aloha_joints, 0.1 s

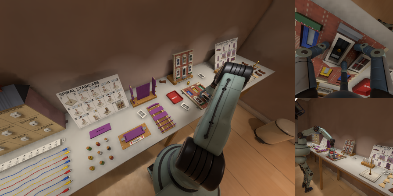R joints 64 62 65 5 51 -155, 275 -580 37, 0 0 -100, 4 100 0, 67, tips 0 -50 147, 33 19 146, -32 20 146. Torso joints 318. Base. Camera 35 173 745, 55 -31 -78, -49 -87 0
[1.113, 1.082, 1.140, 0.087, 0.886, -2.701, 0.47, 0.000, -0.050, 0.147, 0.033, 0.019, 0.146, -0.032, 0.020, 0.146, 0.318, 0.000, 0.000, 0.000]

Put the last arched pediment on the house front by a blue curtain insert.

[1.114, 1.061, 1.145, 0.085, 0.901, -2.700, 0.59, 0.000, -0.051, 0.147, 0.043, 0.024, 0.146, -0.042, 0.025, 0.146, 0.318, 0.000, 0.000, 0.000]
